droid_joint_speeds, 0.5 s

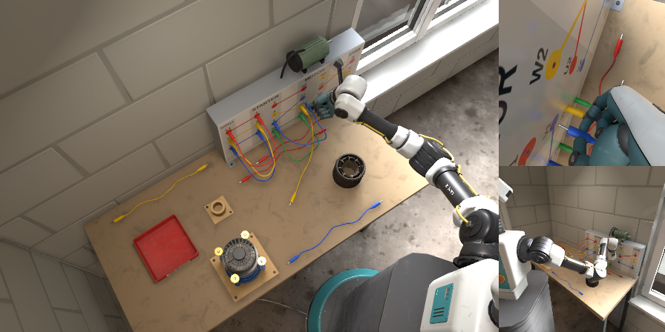R joints 24 49 81 48 -80 138, 541 -553 156, 80 33 -49, -31 -48 -82, 1, tips 18 34 106, 19 55 108, 6 45 63, -10 43 56, -22 42 51. Torso joints 422. Base. Camera 414 201 1418, 18 -35 -92, -94 -35 -5

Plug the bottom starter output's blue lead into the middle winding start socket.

[0.09, -0.03, -0.11, -0.04, 0.00, -0.08, 1.00, 0.000, 0.000, 0.000, 0.000, 0.000, 0.000, 0.000, 0.000, 0.000, 0.000, 0.000, 0.000, 0.000, 0.000, 0.000, 0.000, 0.000, 0.000, 0.000]
